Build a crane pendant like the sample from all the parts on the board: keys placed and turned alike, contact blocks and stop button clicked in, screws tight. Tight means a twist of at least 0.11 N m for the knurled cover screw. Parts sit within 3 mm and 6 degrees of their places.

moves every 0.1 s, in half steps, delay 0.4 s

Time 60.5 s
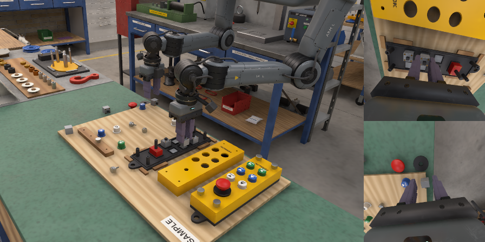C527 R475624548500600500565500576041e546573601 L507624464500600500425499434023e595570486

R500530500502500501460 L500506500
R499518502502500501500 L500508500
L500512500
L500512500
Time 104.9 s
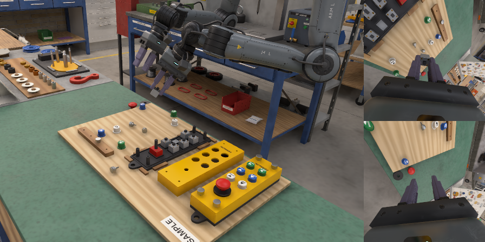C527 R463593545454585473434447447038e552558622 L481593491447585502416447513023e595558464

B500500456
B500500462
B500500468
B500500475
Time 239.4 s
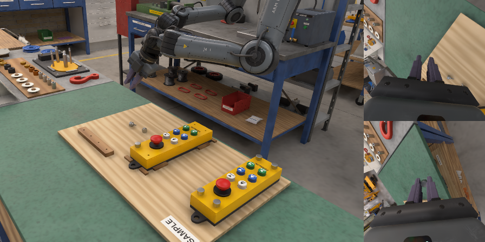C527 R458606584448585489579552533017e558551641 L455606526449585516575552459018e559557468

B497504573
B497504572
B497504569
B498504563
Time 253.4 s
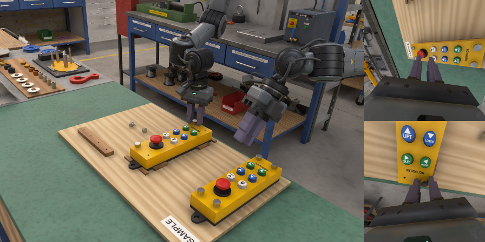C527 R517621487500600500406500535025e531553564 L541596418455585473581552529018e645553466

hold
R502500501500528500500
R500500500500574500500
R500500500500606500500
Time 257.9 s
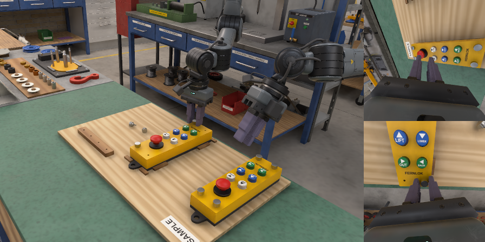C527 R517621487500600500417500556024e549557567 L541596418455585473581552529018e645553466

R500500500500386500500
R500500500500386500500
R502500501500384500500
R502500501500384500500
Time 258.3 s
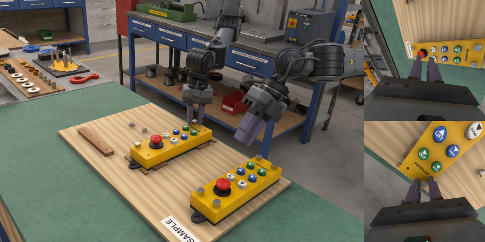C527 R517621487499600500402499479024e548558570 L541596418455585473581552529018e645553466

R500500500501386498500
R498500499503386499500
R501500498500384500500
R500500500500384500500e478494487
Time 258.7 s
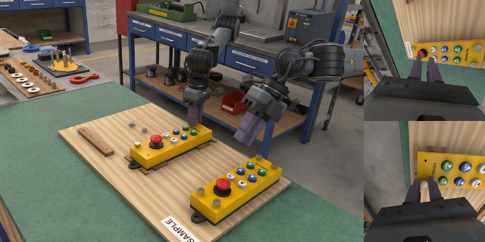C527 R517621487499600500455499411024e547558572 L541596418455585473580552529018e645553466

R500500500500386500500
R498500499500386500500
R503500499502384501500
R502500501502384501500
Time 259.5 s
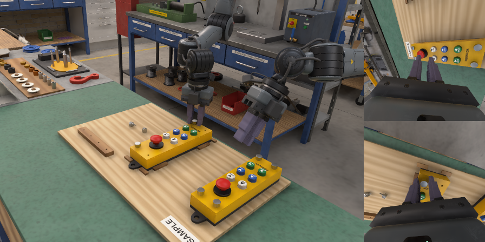C527 R517621487499600500597501477024e538556568 L541596418455585473581552529018e645553466

R502500501501384498500e501500498
R500500500500384500500e501500498
R498500499500384500500e502500501
R500500500500384500500e500498500
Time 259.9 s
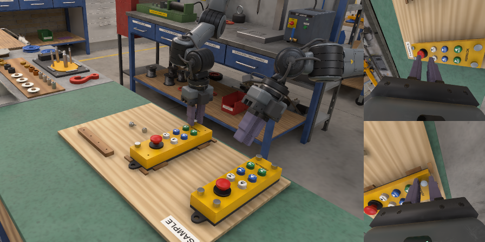C527 R516621487499600500572501569024e531553564 L541596418455585473580552528018e645553466

R503500499500384500500e500500500
R500500500499384502500e499502502
R500500500499384502500e499500502
R500500500500384500500e502500501
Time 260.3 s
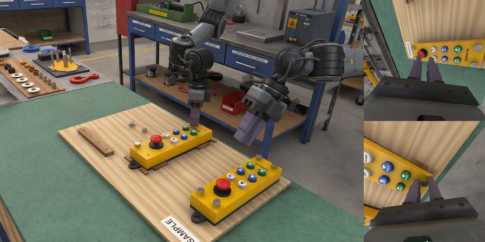C527 R516621487500600500502500600024e531553564 L541596418455585473580552529018e645553466

R500500500500392500476e498498499
R500500500500434500500
R499500502500478500500
R500500500
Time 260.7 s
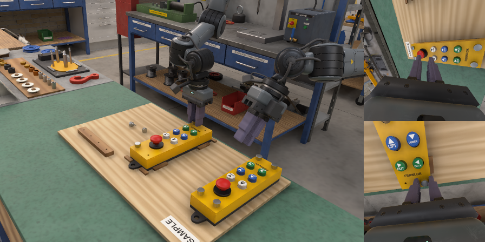C527 R517621487500600500423500564024e531553564 L541596418455585473581552529018e645553466

hold
hold
R500500500500508500500
R500500500500550500500
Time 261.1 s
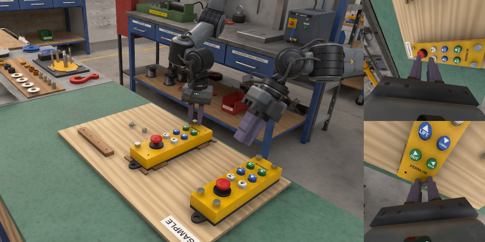C527 R517621487500600500401500517017e530552564 L541596418455585473580552529018e645553466

R500500500500594500500e545518518
R500500500500614500500
R500500500500618500500
R500500500500616500500
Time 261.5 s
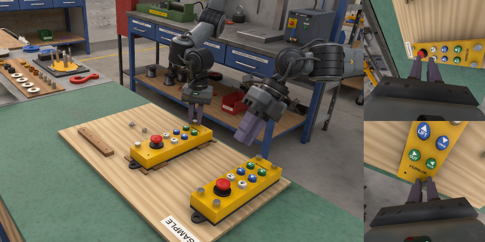C527 R517621487500600500403500525017e530552564 L541596418455585473580552529018e645553466

R500500500498616499500
R500500500498618499500
R500500500500618500500
R500500500500618500500
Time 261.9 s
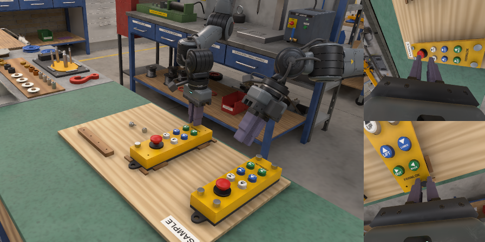C527 R517621487500600500455500589017e539556568 L541596418455585473581552529018e645553466

R500500500500616500500
R500500500498616499500
R500500500498616499500
R500500500500616500500
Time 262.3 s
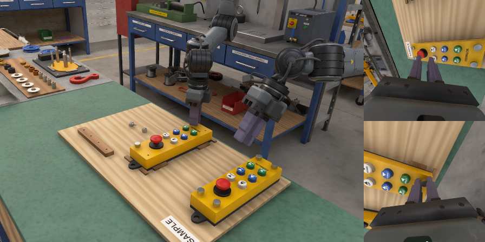C527 R517621487500600500542500591017e544557571 L541596418455585473581552529018e645553466

R500500500500616500500
R500500500500614500500
R500500500500616500500
R500500500498616499500
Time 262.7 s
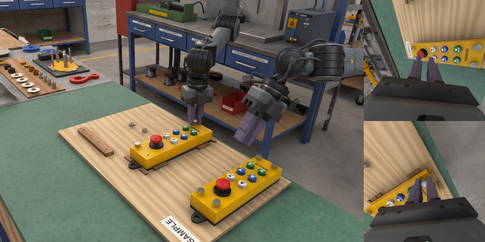C527 R517621487500600500599500512017e547558572 L541596418455585473581552529018e645553466

R500500500498614499500
R500500500500614500500
R501500498500616500500e502500492
R501500498498616499500e500502500
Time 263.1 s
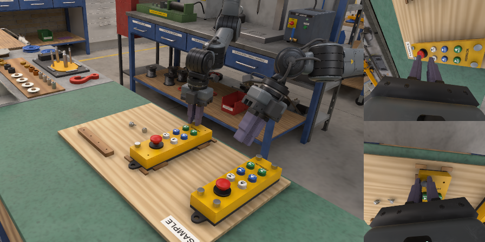C527 R517621487500600500579500438017e548558570 L541596418455585473581552529018e645553466

R499500502498614499500e502500501
R500500500498616499500e502500501
R500500500499616502500e502500501
R500500500499616502500e501500503
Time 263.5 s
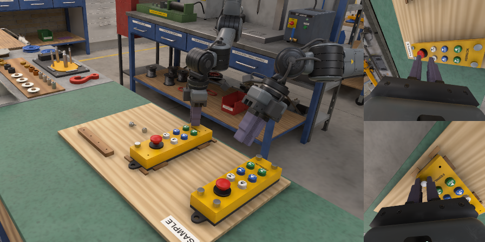C527 R517621487500600500501500400017e549557567 L541596418455585473580552529018e645553466

R500500500498616499500e501500503
R500500500498616499500e501502503
R500500500499616502500e500502500
R500500500499616502500e500500500
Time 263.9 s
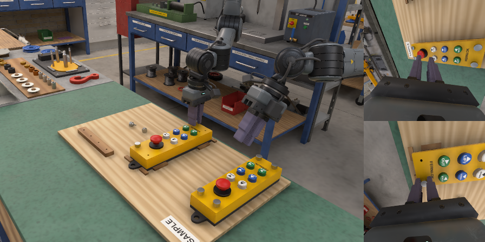C527 R517621487500600500423500437017e549557567 L541596418455585473580552529018e645553466

R500500500498608499500e502500501
R500500500498566499500
R500500500500522500500
hold
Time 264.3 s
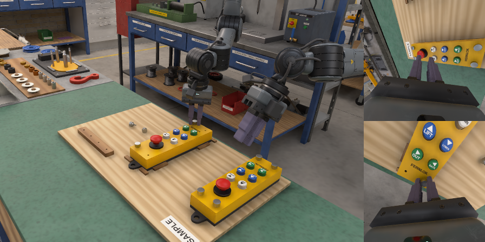C527 R517621487500600500402500521017e549557567 L541596418455585473580552529018e645553466

hold
R500500500500500500510
R500500500500500500508
hold
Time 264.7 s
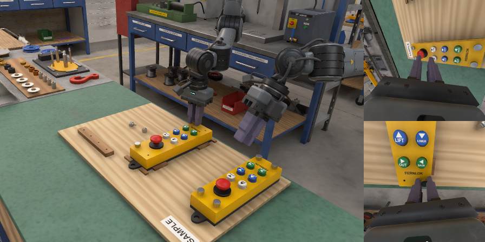C527 R517621487500600500419500558017e549557567 L541596418455585473580552529018e645553466

hold
R500500500500474500500
R500500500500426500500
R500500500502394501500
R499500502502386501500
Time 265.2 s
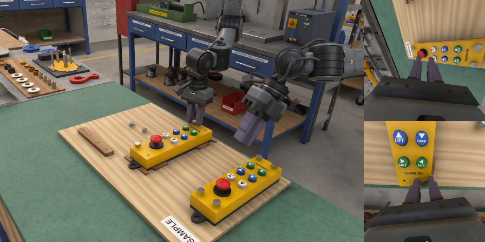C527 R517622487500600500419500558025e549557567 L541596418455585473580552529018e645553466

R500500500500384500500
R500500500500384500500
R500500500500386500500
R500500500501386498500
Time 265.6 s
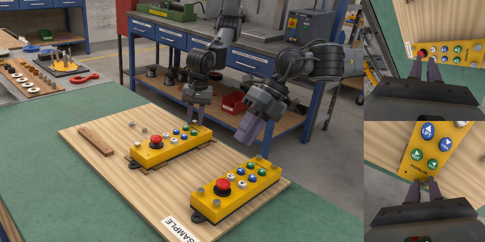C527 R517621487499600501400499502025e548558569 L541596418455585473581552529018e645553466

R500500500501384498500
R500500500500384500500
R500500500500386500500
R500500500500386500500
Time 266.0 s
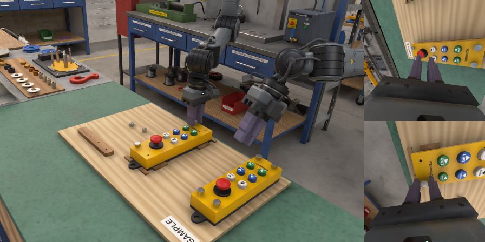C527 R517621487499600500436499423025e547558572 L541596418455585473580552529018e645553466

R501500498500386500500
R500500500502384501500e478492482
R500500500503384499500
R498500499501386498500
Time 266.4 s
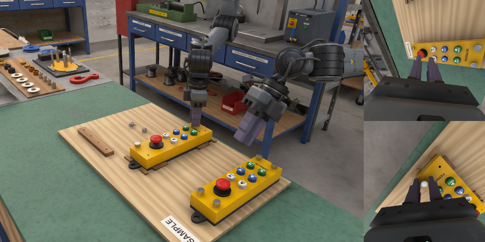C527 R517622487499600500521500402025e545558572 L541596418455585473580552529018e645553466

R503500499500386500500
R502500501500384500500
R500500500503384499500
R498500499503386499500e464484483
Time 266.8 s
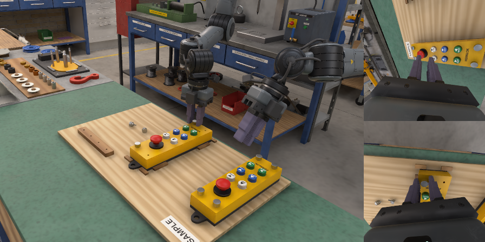C527 R517622487499600500594500465025e539556568 L541596418455585473580552529018e645553466

R500500500500386500500e482492494
R501500503500386500500e498500499
R502500501500386500500e499500497
R501500498500384500500e501500498
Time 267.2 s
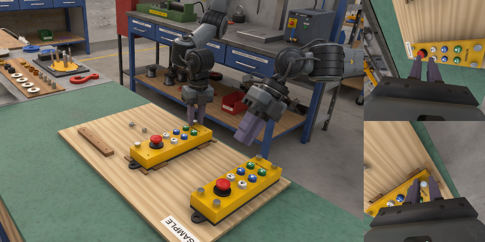C527 R517622487499600500591501542025e533554565 L541596418455585473580552529018e645553466

R498500499500384500500e500498500
R500500500500384500500e500498500
R500500500499384502500e502500501
R500500500499384502500e500500500
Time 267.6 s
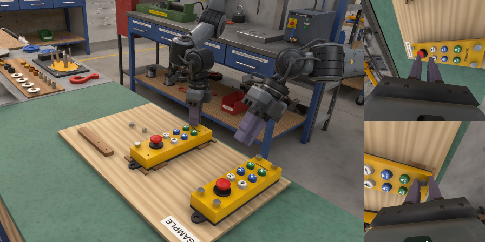C527 R517622487500600500524500597025e530553564 L541596418455585473581552529018e645553466

R502500501500384500500e500500500
R500500500500384500500e500500500
R500500500500410500476e498500499
R499500502500458500500
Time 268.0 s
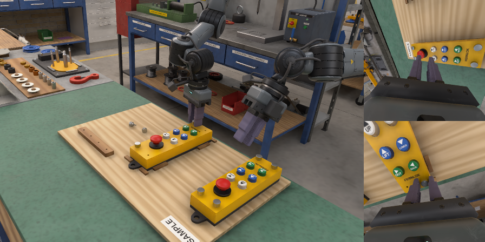C527 R517622487500600500439500580025e531552564 L541596418455585473581552529018e645553466

hold
hold
hold
R501500498
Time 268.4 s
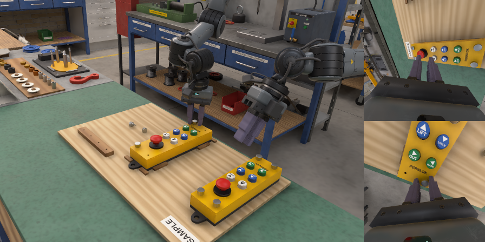C527 R517622487500600500402500518025e530552564 L541596418455585473581552529018e645553466

R501500498500526500500
R501500498500574500500
R501500498500606500500
R501500498500616500500
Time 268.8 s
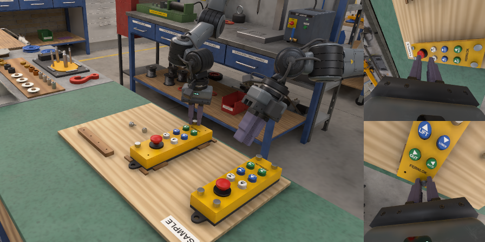C527 R517622487500600500402500517016e530552564 L541596418455585473580552529018e645553466

R500500500500618500500
R498500499500618500500
R498500499500616500500
R498500499498616499500
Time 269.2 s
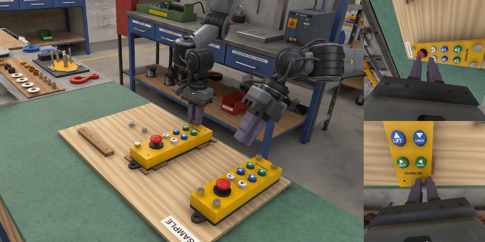C527 R517622487500600500428500569016e535554566 L541596418455585473581552529018e645553466

R500500500498616499500
R500500500500616500500
R500500500500616500500
R500500500500614500500
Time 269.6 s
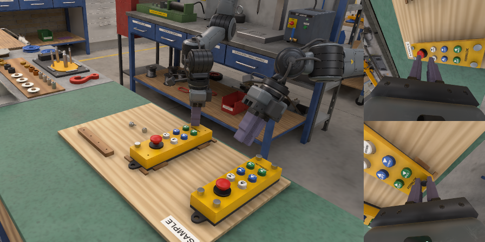C527 R517622487500600500521500598016e543557570 L541596418455585473581552529018e645553466

R500500500500614500500
R500500500498616499500
R500500500497616501500
R502500501500614500500
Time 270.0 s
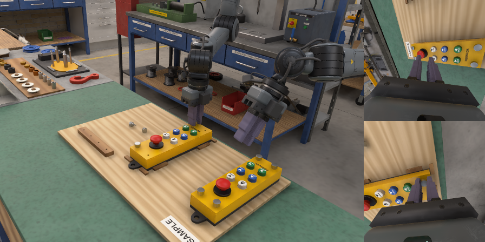C527 R517622487500600500584500554016e546558572 L541596418455585473581552529018e645553466

R502500501500614500500
R500500500500616500500e508494479
R500500500498616499500
R500500500498614499500e504498489
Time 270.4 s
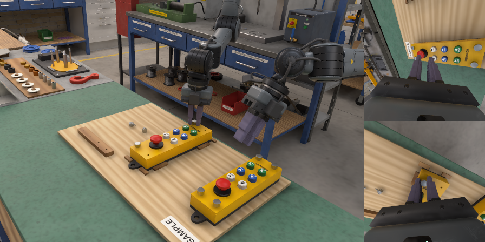C527 R517622487500600500590500457016e548558571 L541596418455585473580552529018e645553466

R500500500500614500500e499500497
R500500500500616500500e499500502
R500500500498616499500e500500500
R500500500498616499500e502500501
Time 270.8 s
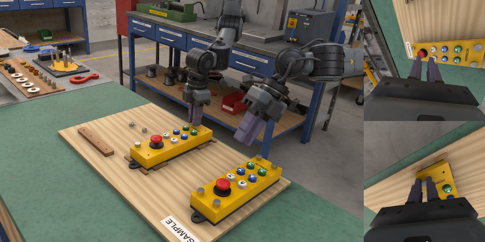C527 R517622487500600500534500406016e549557568 L541596418455585473581552528018e645553466

R499500497498616499500e500500500
R498500499498616499500e501500498
R498500499499618502500e500500500
R499500497499618502500e500500500
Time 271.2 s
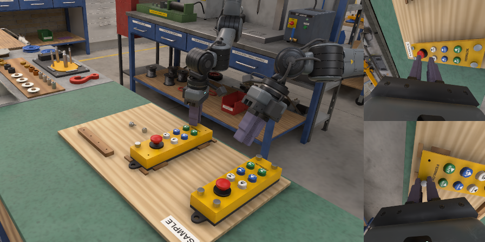C527 R517622487500600500448500415017e549557568 L541596418455585473581552529018e645553466

R498500499500610500500e500500500
R498500499498596499500e502500501
R498500499499576502500
R499500502500552500500e500500500
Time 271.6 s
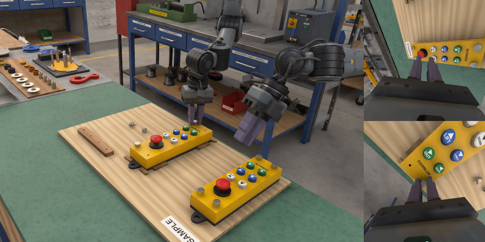C527 R517622487500600500401500487017e549557568 L541596418455585473580552529018e645553466

R499500502500530500500
R499500502500514500500
hold
hold
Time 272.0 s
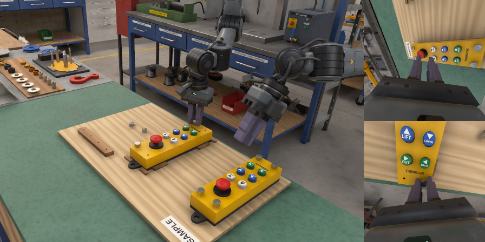C527 R517622487500600500414500550017e549557567 L541596418455585473581552529018e645553466

R500500500500508500500
R500500500500514500500
R500500500500510500500
hold
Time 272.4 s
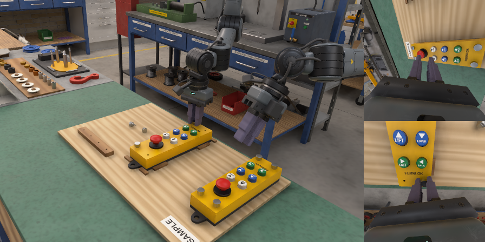C527 R517622487500600500419500558016e549557567 L541596418455585473581552529018e645553466

hold
R500500500500500500510
hold
hold
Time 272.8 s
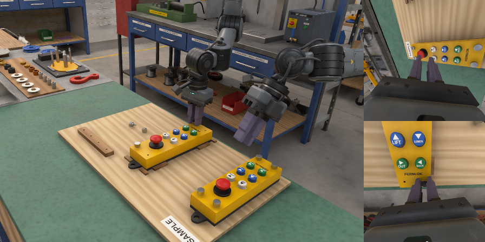C527 R517622487500600500423500563017e550557567 L541596418455585473581552529018e645553466

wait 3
R500490500500500500490
R500474500
R479464504500490500500
R444466509502472501500e465496496
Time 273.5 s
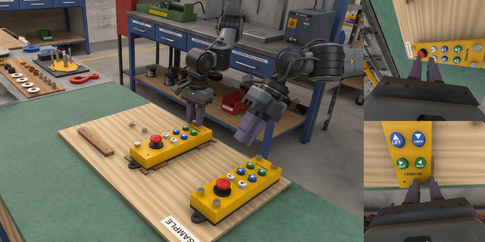C527 R517622487500600500423500563027e550557567 L541596418455585473580552529018e645553466

R411478513502452501500e463492488
R394490514502434501500
R388498517503424499500
R386500521503422499500
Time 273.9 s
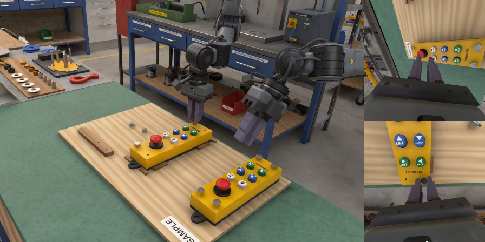C527 R515617487500600500421500561017e547557568 L541596418455585473581552529018e645553466

R395512517500432500500
R413540514500448500500
R442554508500466500500
R470550503499484502500
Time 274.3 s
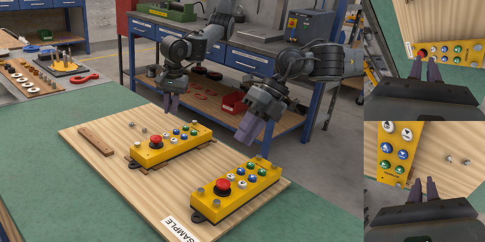C527 R490614491500600501401500511017e537554564 L541596418455585473580552529018e645553466

R490536501499496502500
R499516502
hold
hold
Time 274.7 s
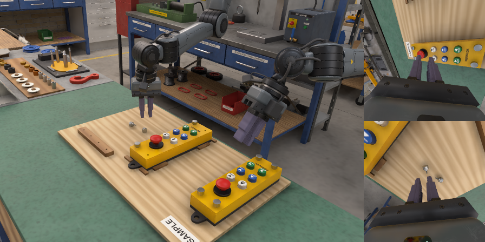C527 R474621493500600502403500477017e531551560 L541596418455585473580552529018e645553466

hold
hold
hold
hold
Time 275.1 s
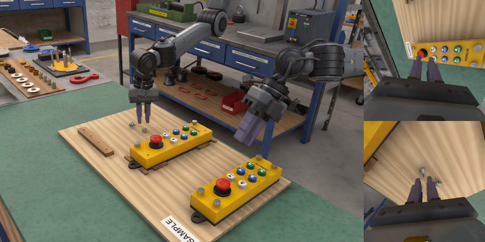C527 R472626494499600501403500475017e531550559 L541596418455585473581552529018e645553466

R501516498500498500500 L493498512497518501520
R501530498 L483496525496538500500
R501530498 L477494535491554499500e501488463
R498524499500500500484 L471494545489566503500e506482455
R500514500 L472494551486570508500e507482457
L469492552484570511500e504486465
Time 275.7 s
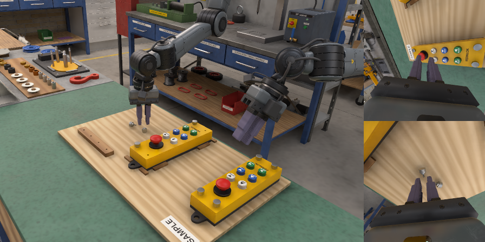C527 R472628494499600501403500474017e530550559 L540596420452585476583552520018e645553465

L469492552480570514500
L471490550477570519500
L471490550472568520500
L471490550463564523500
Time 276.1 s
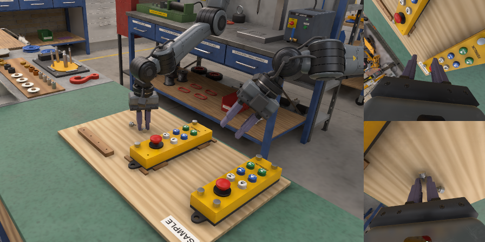C527 R472632493499600501403500474017e529549557 L534594430442581495579555473038e646550457

L471490550458562524500
R500496500 L471490550455560525500
R500472500 L470490547452558525500
R500450500496498502500 L469490549449556528500
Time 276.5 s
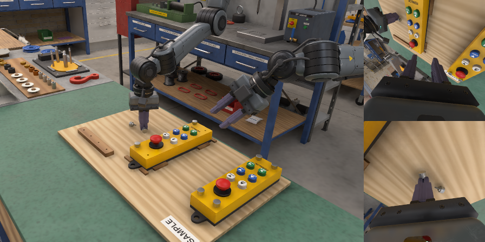C527 R472632494499600501403500474002e530549557 L527592441433573512544553427038e646547451

R503450495479488516500e541534557 L471490550448554530500
R511458493463478531500e574548583 L472492551448554530500
R518456492452472541500e598544586 L473492549447552531500
R520448486448470541500e608528573 L473490546446550533500
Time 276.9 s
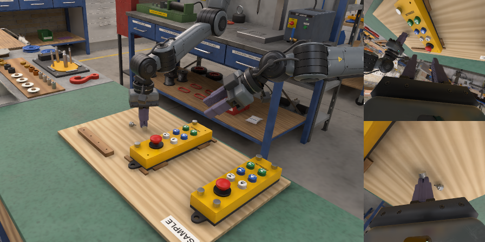C527 R472626493498600500404498474002e531551559 L519590453426564520491520402038e646546448

R522442487449468531500e605512539 L471490545447546531500
R525440489450464522500e591500512 L471490545448542532500
R527440490450462517500e552500514 L473490542448540532500
R533438492450462514500e512504530 L475492543448538532500
